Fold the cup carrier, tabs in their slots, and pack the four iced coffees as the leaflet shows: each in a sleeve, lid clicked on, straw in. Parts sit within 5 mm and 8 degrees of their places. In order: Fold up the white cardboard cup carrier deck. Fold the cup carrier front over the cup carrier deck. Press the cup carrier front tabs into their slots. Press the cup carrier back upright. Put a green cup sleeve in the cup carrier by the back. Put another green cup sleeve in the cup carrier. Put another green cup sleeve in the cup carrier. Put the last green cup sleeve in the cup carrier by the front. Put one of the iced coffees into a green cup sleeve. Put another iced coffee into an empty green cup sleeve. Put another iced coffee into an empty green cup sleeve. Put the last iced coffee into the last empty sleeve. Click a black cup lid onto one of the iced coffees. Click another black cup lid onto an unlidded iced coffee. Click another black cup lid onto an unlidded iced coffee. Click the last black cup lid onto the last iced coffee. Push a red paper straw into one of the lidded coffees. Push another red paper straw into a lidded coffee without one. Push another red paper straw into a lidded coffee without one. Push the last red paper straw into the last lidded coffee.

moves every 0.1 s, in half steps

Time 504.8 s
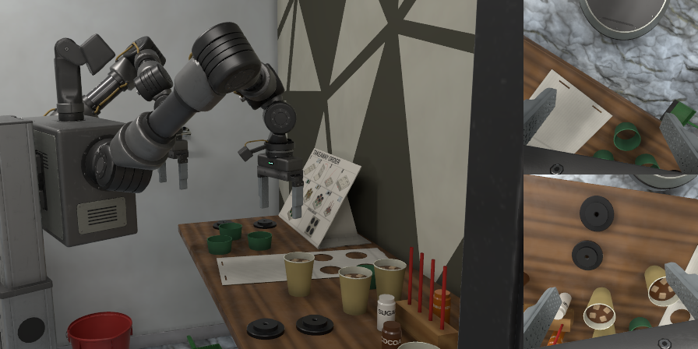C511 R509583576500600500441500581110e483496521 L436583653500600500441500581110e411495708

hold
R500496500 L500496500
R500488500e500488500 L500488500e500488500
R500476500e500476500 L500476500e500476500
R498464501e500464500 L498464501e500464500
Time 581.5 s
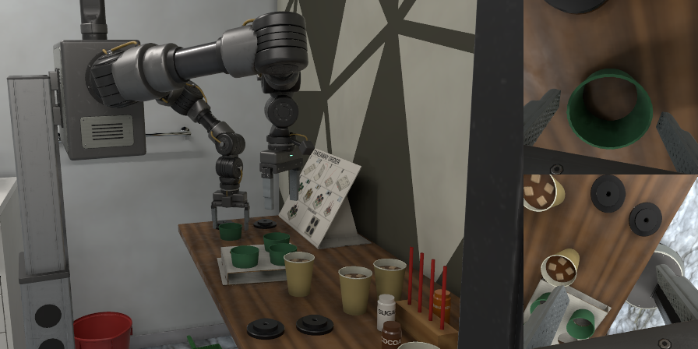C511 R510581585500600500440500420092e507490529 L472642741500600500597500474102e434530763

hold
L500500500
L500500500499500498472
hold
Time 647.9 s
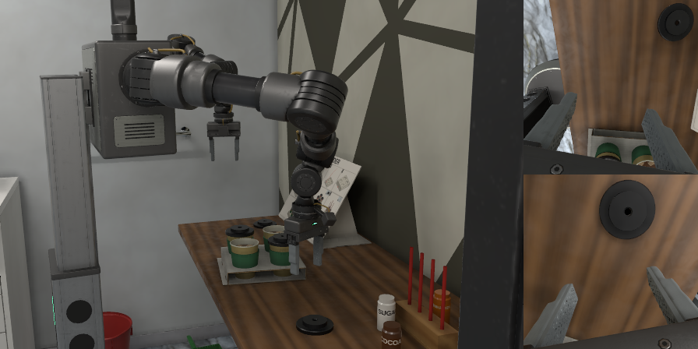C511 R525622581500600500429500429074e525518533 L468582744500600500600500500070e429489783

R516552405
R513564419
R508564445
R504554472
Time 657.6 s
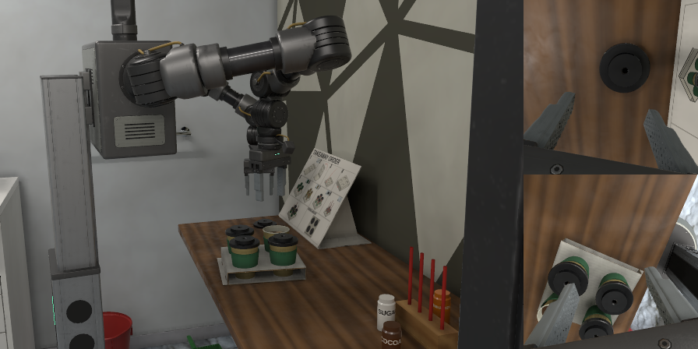C511 R506585620500600500429500429070e534489574 L498622772499600500600501500074e449515774

R565480407 L527588523e537570460
R565484407 L517566515e521562470
R565490405 L507536507
R561492410
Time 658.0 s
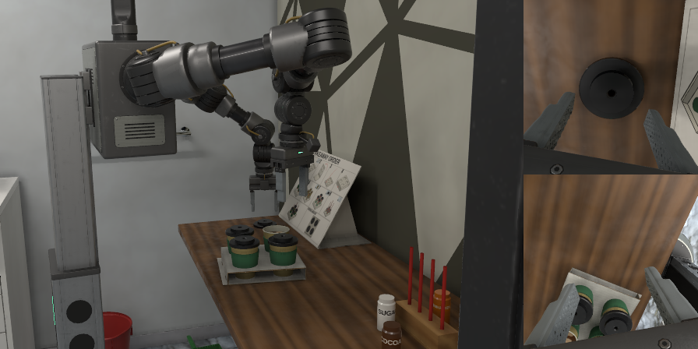C511 R519582601500600500430500429070e529487547 L502636776499600500600501500074e455527767

R550496426 L500500500
R537498446e477500448
R521500473
R509498492
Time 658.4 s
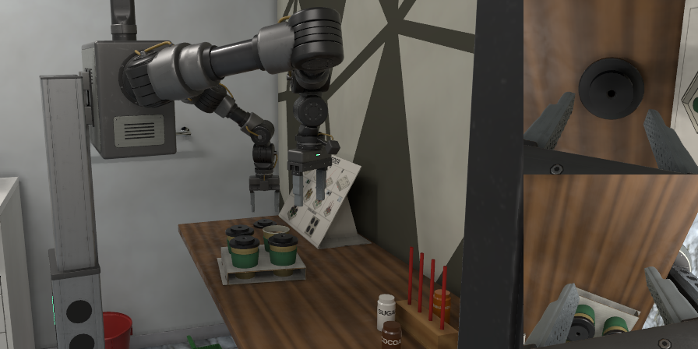C511 R527581589500600500429500429070e524488534 L502636776500600500600500500074e454527767

hold
hold
L500504500
L500522500498500501500
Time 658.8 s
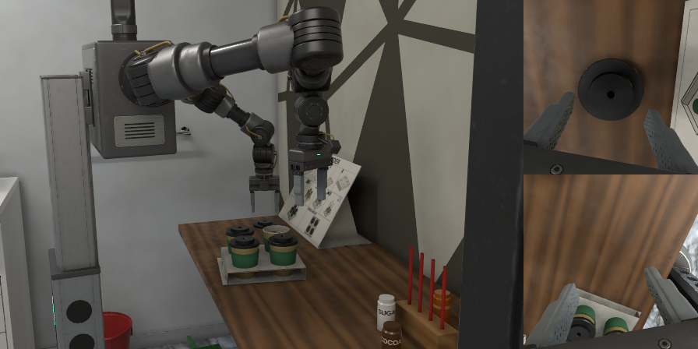C511 R527581589500600500429500429070e524488534 L502636776500600500600500500074e454527767

L499544498
L500554500
L500548500
L500530500
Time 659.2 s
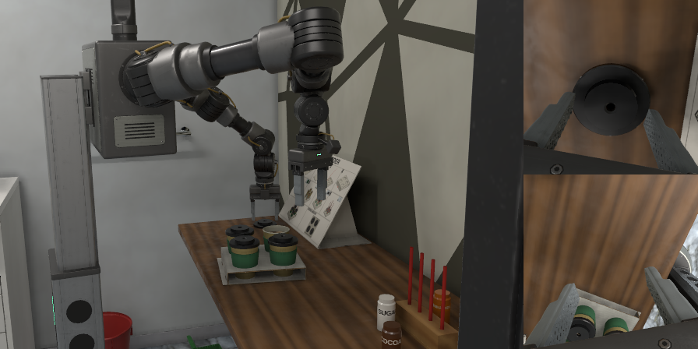C511 R527581589500600500429500429070e524488534 L503645776499600499600501500074e457535762

hold
L500500500
L500500500500500500470
hold
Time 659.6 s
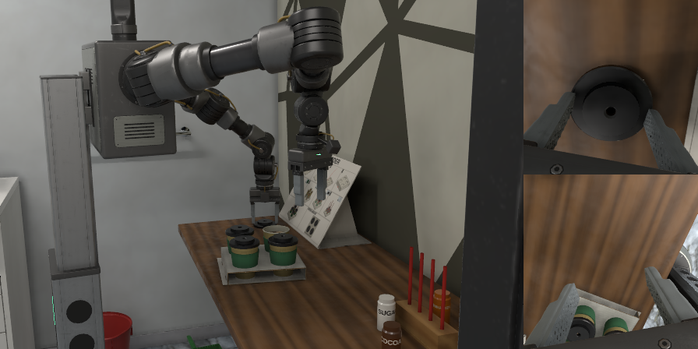C511 R527581589500600500429500429070e524488534 L502647776500600499600500500070e457537761

L500500500
hold
hold
hold
L499474498
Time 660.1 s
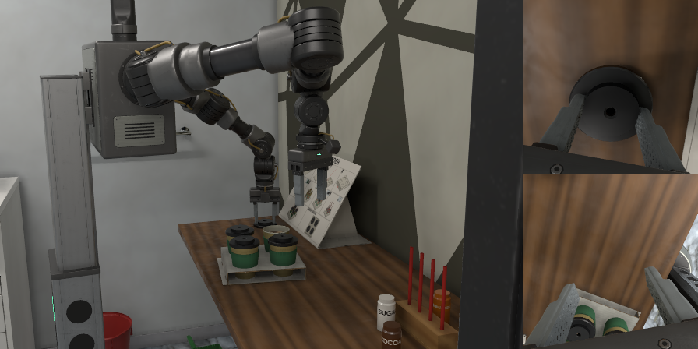C511 R527581589500600500429500429070e524488534 L502647776500600499600500500054e457537761

L500446496
L502418480
L502408461500500500500
L504410439
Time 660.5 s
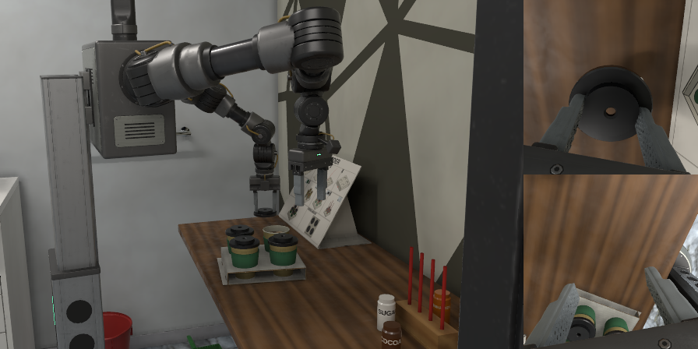C511 R527581590500600500429500429070e524488534 L503633772500600500600500500054e454525768

L507420420
L507436406e509456499
L507448399500500500500e521464489
L508460393
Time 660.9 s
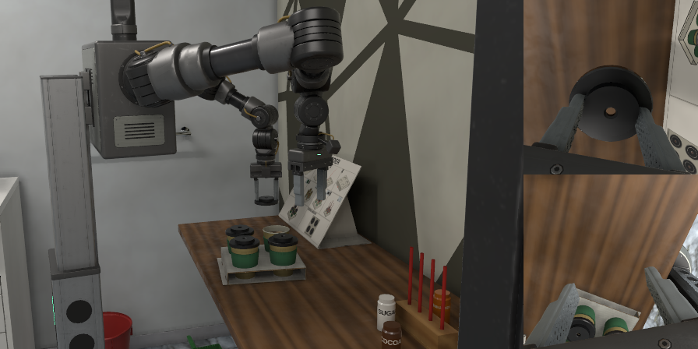C511 R527581589500600500429500429070e524488534 L504619754500600500600500500054e455516769

L507466391
L506472390
L508476389
L508482389
